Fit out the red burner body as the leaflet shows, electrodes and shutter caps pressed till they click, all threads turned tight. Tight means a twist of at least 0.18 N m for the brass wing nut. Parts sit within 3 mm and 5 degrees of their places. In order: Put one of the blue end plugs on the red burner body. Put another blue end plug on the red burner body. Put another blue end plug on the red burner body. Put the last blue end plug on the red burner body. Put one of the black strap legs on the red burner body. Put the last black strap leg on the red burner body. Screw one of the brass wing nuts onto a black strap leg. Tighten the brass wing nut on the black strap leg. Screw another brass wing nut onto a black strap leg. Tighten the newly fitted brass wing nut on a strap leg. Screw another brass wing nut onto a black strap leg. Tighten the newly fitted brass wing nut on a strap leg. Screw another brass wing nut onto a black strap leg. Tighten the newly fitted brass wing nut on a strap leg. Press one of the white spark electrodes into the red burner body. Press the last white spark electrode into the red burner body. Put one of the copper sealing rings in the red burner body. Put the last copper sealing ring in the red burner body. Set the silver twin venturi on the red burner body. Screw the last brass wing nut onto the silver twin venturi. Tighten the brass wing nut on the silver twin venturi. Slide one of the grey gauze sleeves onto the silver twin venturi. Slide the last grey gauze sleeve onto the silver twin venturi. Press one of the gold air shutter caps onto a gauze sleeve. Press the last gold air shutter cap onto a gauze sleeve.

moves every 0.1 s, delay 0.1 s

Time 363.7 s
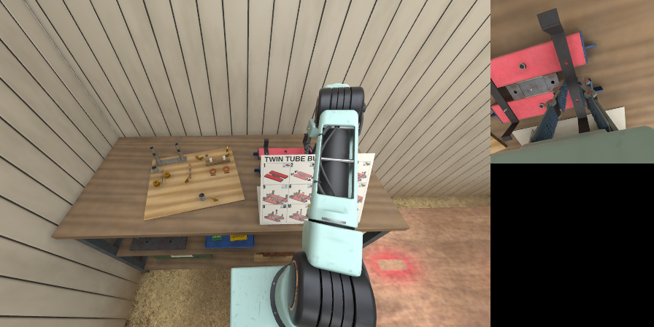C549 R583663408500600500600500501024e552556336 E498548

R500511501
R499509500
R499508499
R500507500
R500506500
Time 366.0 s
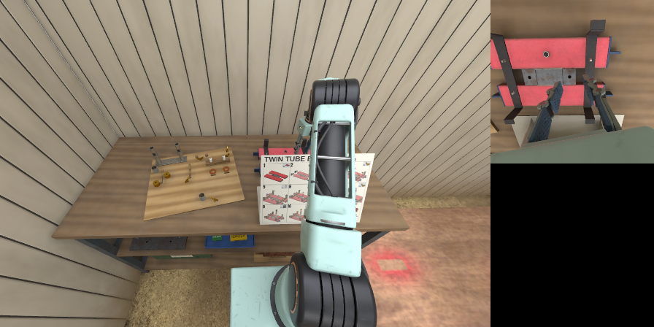C549 R567657408500600500593500538047e543546333 E498548

R449493485500468500500
R451497481500469501500
R451499478499468500500
R451499476499468500500
R451499475500469500500
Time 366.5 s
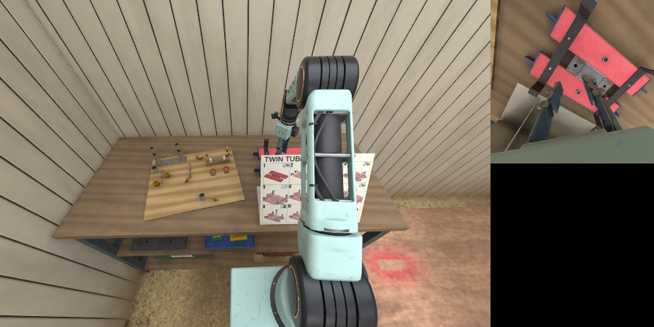C549 R541654400501600500558500582047e535536327 E498548

R452500475500469500500
R450501475499468500500
R451500476499469500500
R452500476499469501500
R451500474499468501500
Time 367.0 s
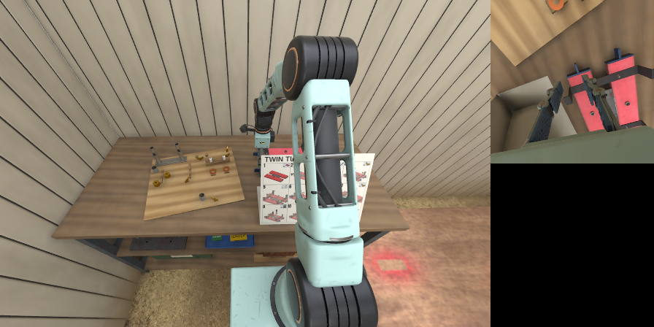C549 R512654385501600501495500600047e526527319 E498548

R452501474500469500500
R453502472500470500500
R456503470499472500500
R458505468499473500500
R459508465500474500500
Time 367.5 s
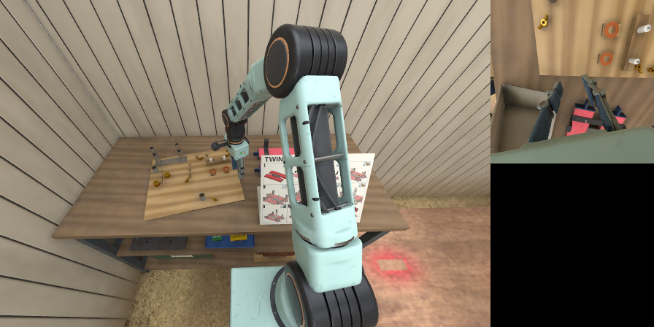C549 R486655369501600500441500581047e518524315 E498548

R462509463500476501500
R465508464499478501500
R470508469499480500500
R478506478500485500500
R487504486500492500500e491500496
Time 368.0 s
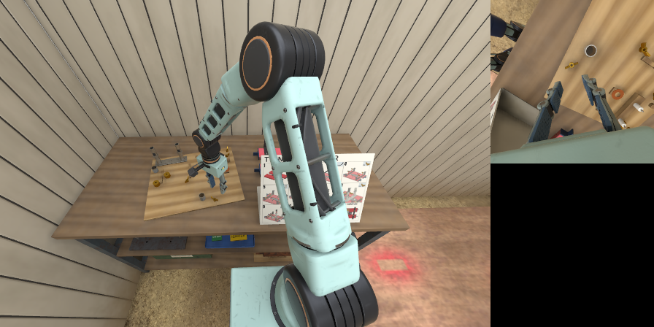C549 R467660351501600500412500548047e510524312 E498548

R494501493499496500500e495500497
hold
hold
hold
R500506500
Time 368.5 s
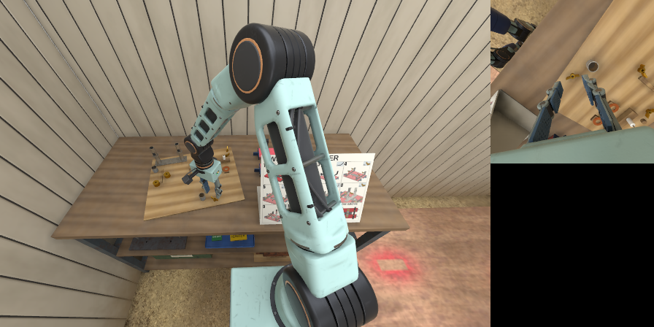C549 R464660348501600500410501543047e508524311 E498548

R500511500500500501500
R500517501
R501520501
R500519500
R499515500
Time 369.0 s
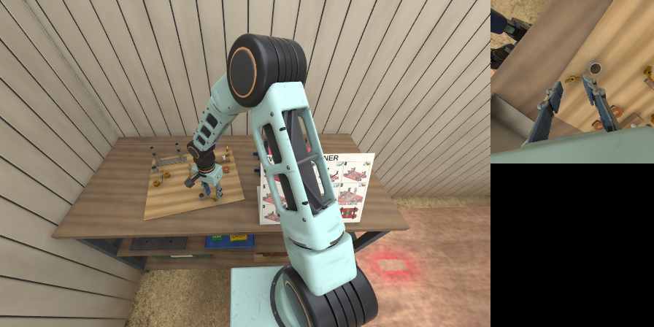C549 R465668348500600500410500543047e506528316 E498548

R500510500
R500506500
R500503500
hold
hold
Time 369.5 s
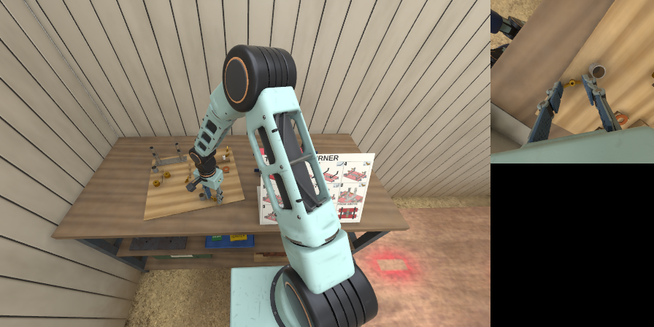C549 R464672348500600500410500544047e505530317 E498548

R500499500500500500460
R500500500500500500460
R500500500500500500460
R500500500500500500464
hold
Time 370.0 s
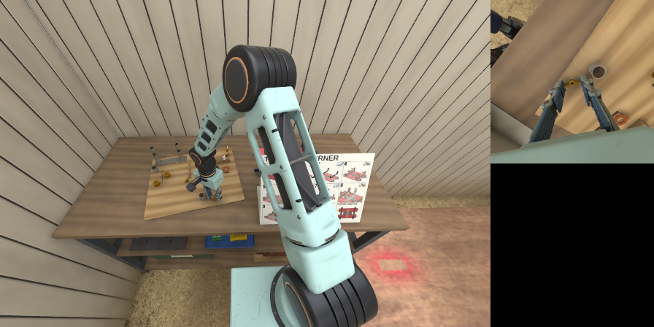C549 R464672348500600500410500544035e505530317 E498548

hold
hold
hold
R500493500
R502485501
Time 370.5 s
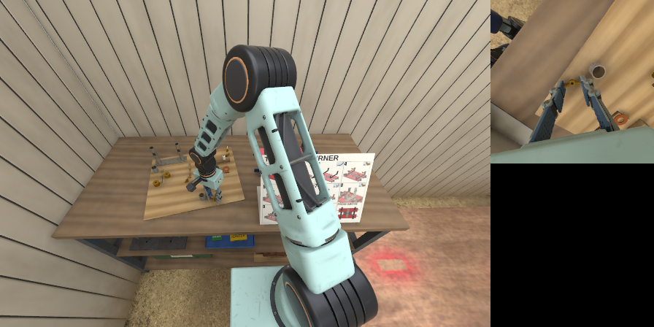C549 R464671348500600500410500544035e505530316 E498548

R509481509
R517482519
R527488530499501500500
R535493538
R538496542500501500500
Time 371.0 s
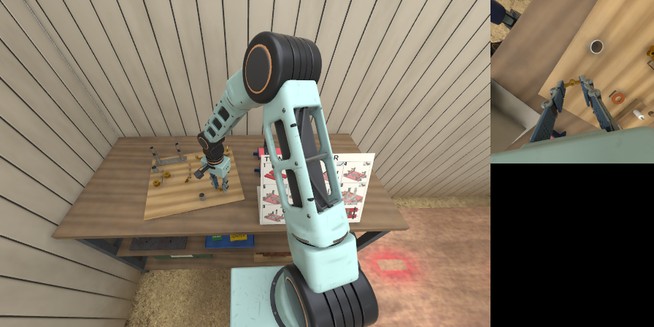C549 R476663361500600500410500544035e516528318 E498548

R538496542
R538496541501501500500
R539495542501502500500
R538496542
R538496542
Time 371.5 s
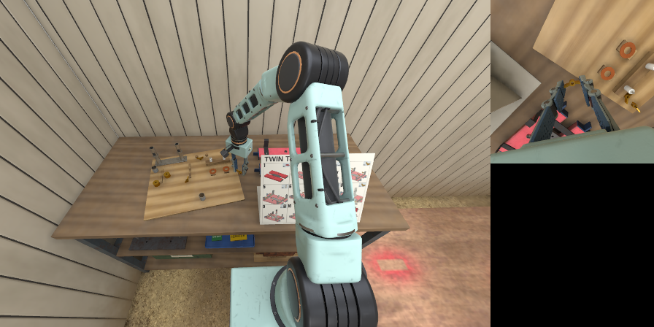C549 R497661384499600500411499546035e530534325 E498548

R538496542500501499500
R538495541
R538495541501501500500
R538495542
R535496539501501500500
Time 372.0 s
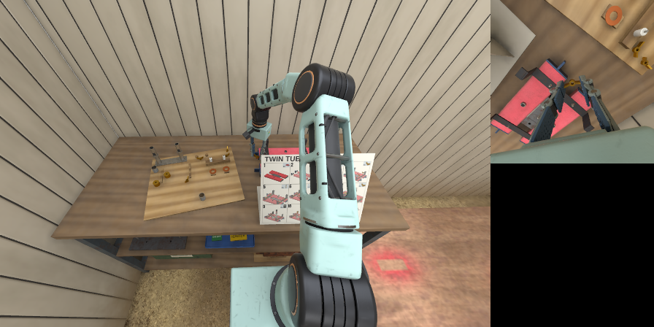C549 R518658407499600499412500548035e540546333 E498548

R530497534
R523498525501501499500
R513499515
R505499507
R501499502
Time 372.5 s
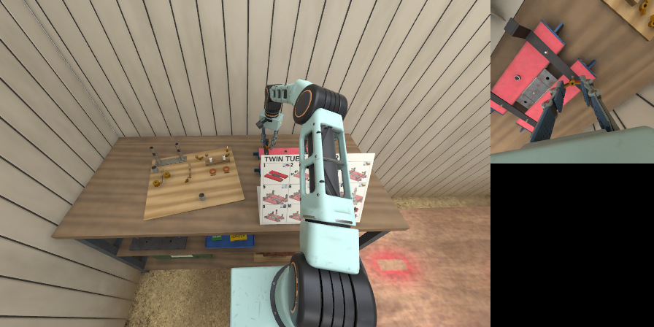C549 R529657419500600500413500549035e542556337 E498548

hold
R500500500
R500501500
R500504500
R500508500
R500514500
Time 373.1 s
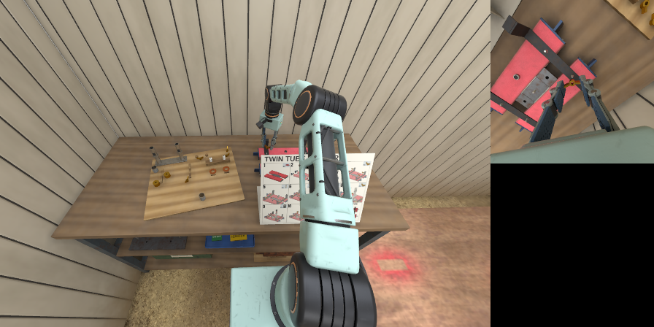C549 R529658419500600500413500549035e542556338 E498548

R500518499501500501500
R500515499
R500511500
R500509500
R500508500
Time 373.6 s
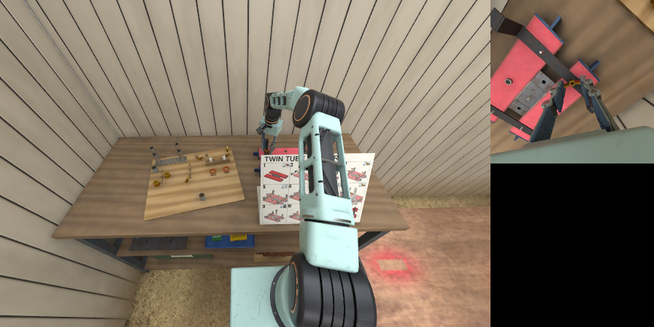C549 R529666419499600501413499549035e543560339 E498548

R500504500
hold
hold
R500501500500516500500
R500501500500533500500
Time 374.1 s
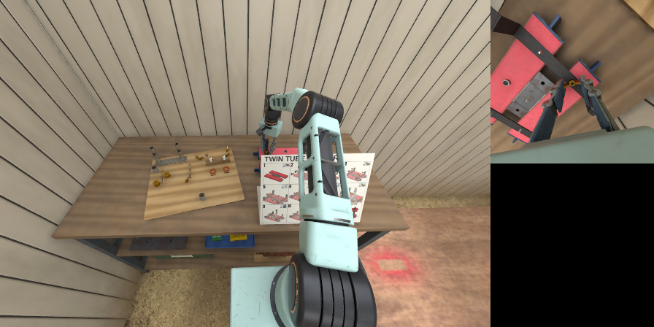C549 R529667419499600501414499552035e543561339 E498548

R500501500500544500500
R500501500500551500500
R500501500500552499500
R500501500500553499500
R500501500500553500500
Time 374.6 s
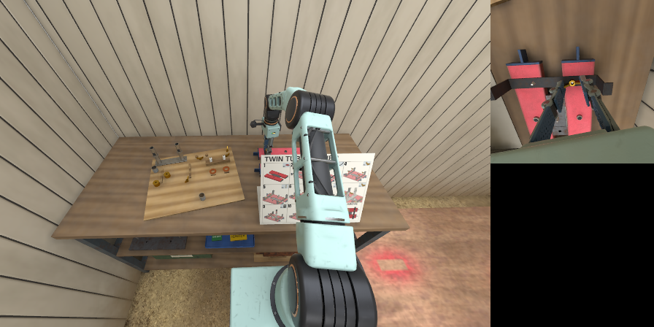C549 R529667419500600501486499599035e537559339 E498548

R500501500500554500500
R500501499500554499500
R500501499500554499500
R500501499500554500500e484501500
R500501499500552500500
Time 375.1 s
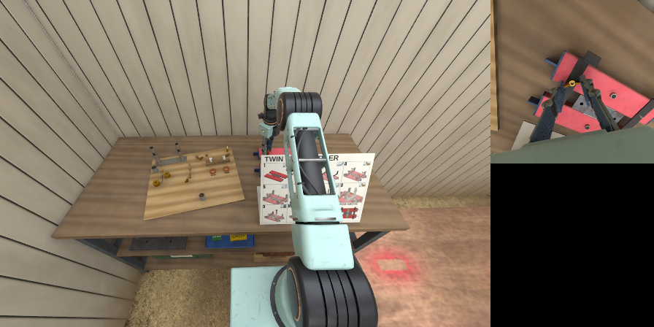C549 R529667419501600500578499563035e531559339 E498548

R500501499500546499500
R500501499500538499500
R500501499500522500500
R500501499499507500500
hold
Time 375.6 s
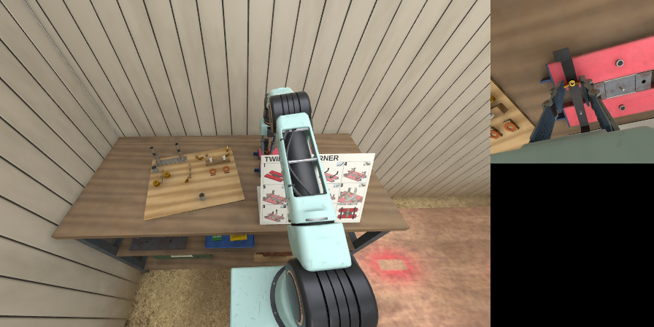C549 R529667419501600500600499501035e526560339 E498548

hold
R500501500500515500500
R500501500500531500500
R500502500500542500500
R500502500500549500500
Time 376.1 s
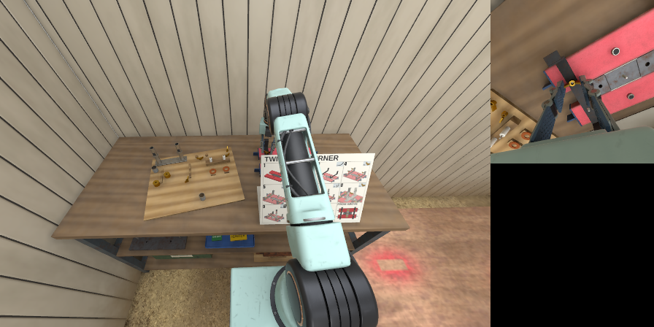C549 R529667419500600499592499461035e524561340 E498548

R500502501500551500500
R500502501500552500500
R500502501500553500500
R500502501500552500500
R500502501500552500500
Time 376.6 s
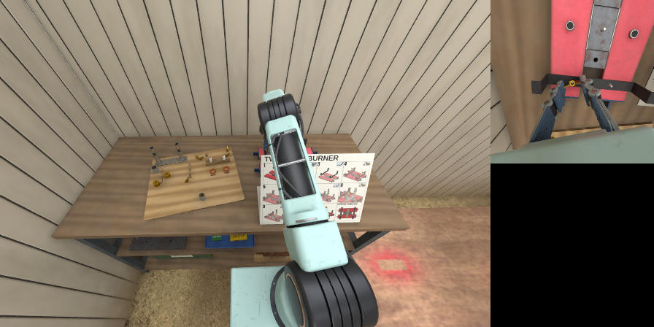C549 R529667419499600499528499404035e520562340 E498548

R499502501500552500500
R499502501500552500500
R500502502500552500500
R500502502500552500500
R500502502500551500500
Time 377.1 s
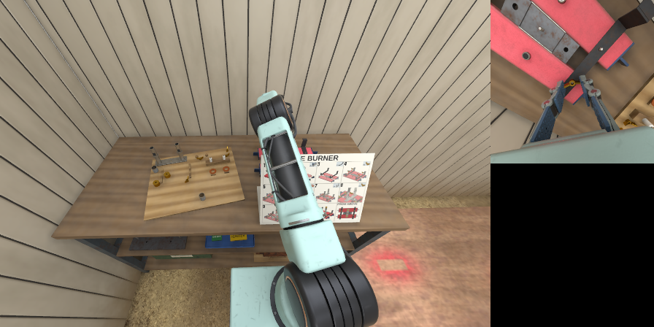C549 R529667419499600500435499424035e516564339 E498548

R499502502500546500500
R500502502500537500500
R500502502500522500500
hold
hold
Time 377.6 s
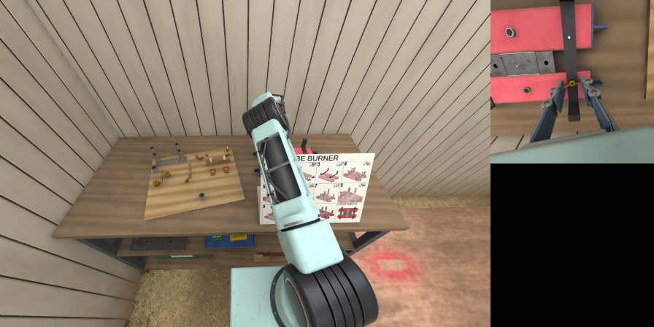C549 R529667419499600500402499479035e512565339 E498548

hold
R500502502500499500511
hold
hold
hold
R500499500500491500500
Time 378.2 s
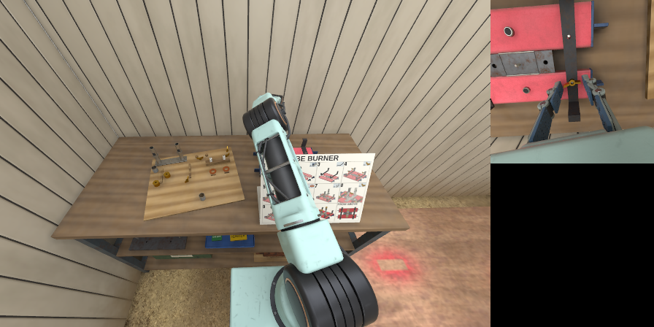C549 R529668419499600500402499479046e512566339 E498548

R499499500500476500500
R499499500500462500500
R499499499500452500500
R500499499500448501500e507496500
R501499499500446501500
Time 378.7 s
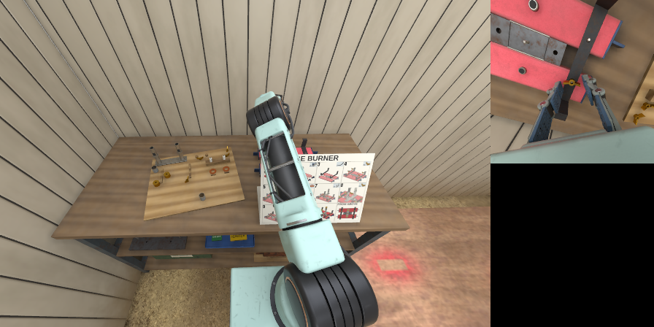C549 R529667419499600500434499425046e515564339 E498548

R500499499500446500500
R501499499500446500500
R501499500500446500500
R501499500500446500500
R500500500500446500500
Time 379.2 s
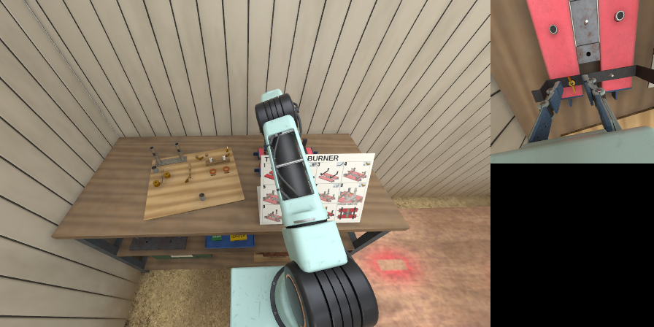C549 R529667419500600499521499402046e519562339 E498548

R499500500500446500500
R500500500500447500500
R500500500500447500500
R501500500500446500500
R500500500500446500500
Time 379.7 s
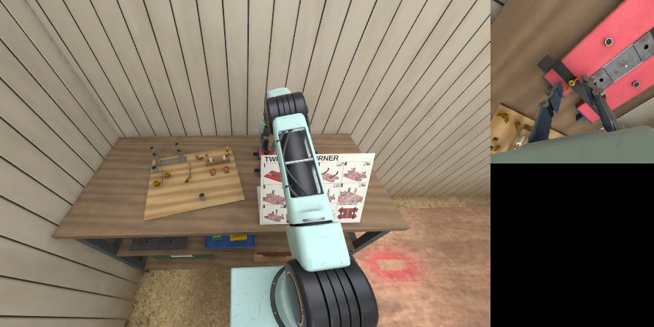C549 R529667419501600500597499478046e526560339 E498548

R500500500499447500500
R500500500499446500500
R500500500500445500500
R500500500500446500500
R500500500500446500500
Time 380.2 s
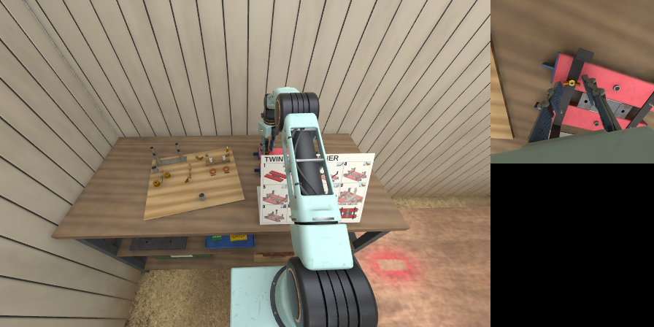C549 R529667419501600500569499572046e532559339 E498548

R500501500500446500500
R500500500500449500500e508499499
R500499500500456500500
R499500500500470500500
R501500500500487500500
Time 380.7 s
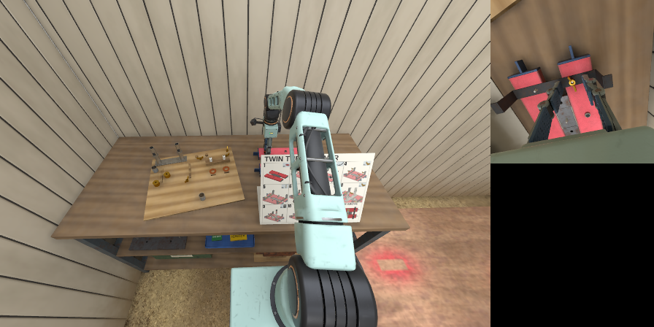C549 R529667419501600501490499600046e536558339 E498548

R500500500500497500460
R500500500500500500460
R500500500500500500460
R500500500500500500467
hold
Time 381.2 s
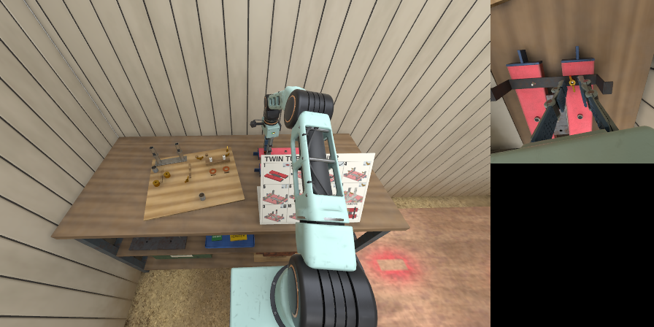C549 R529667419501600501478499598013e536558339 E498548

hold
hold
hold
R500500500500509500500
R500500500500525500500
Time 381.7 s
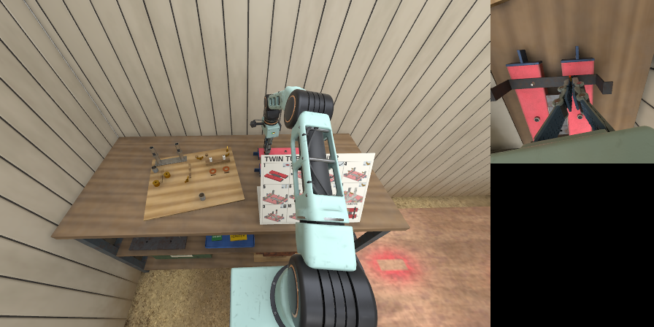C549 R529667419501600501480499598003e536558339 E498548

R500500500500540500500
R500500500500551500500
R500500500500556500500
R500500500500556500500
R500500500500557500500
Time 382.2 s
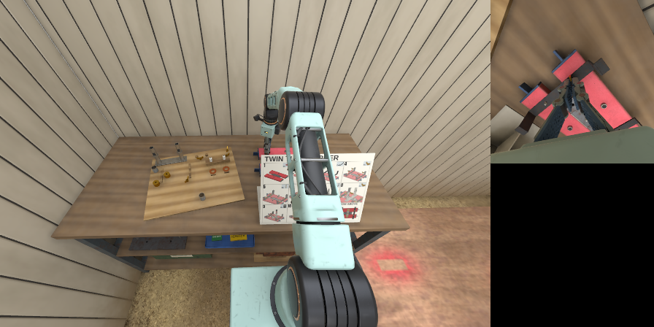C549 R529667419501600500562499579003e530559339 E498548

R500500500500557500500
R500500500501557500500
R501500500500556499500
R501500500500556499500
R501500500500557500500
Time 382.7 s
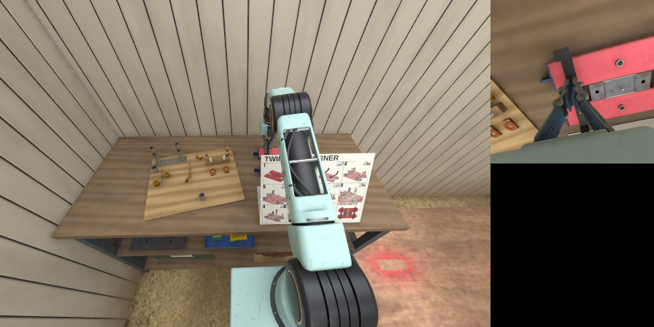C549 R529667419501600499600499493003e526560339 E498548

R501500500500557500500
R501500500500556499500
R501500500500557499500
R501500499500556499500
R501500499500557499500
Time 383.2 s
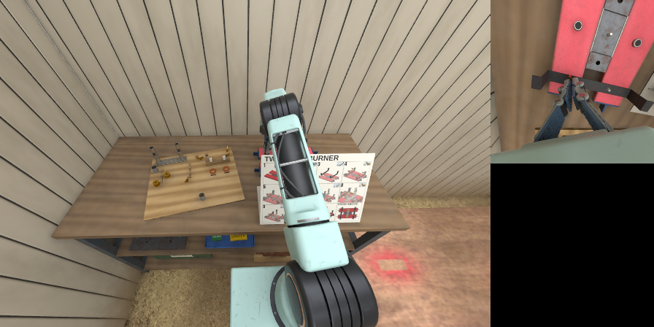C549 R529667419499600499530499405003e520562339 E498548

R501500499500558499500
R501500499500557499500
R501500499500557500500
R501500499499557500500e487506499
R501500499499557500500
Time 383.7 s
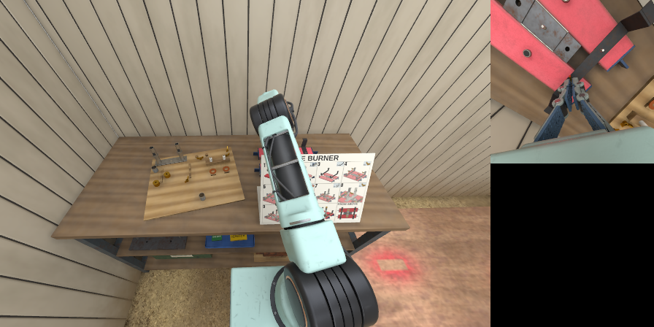C549 R529667419498600500430499429003e514564339 E498548

R501500499500554499500
R501500499499547499500
R501500499499533499500
R500500499499515499500
hold
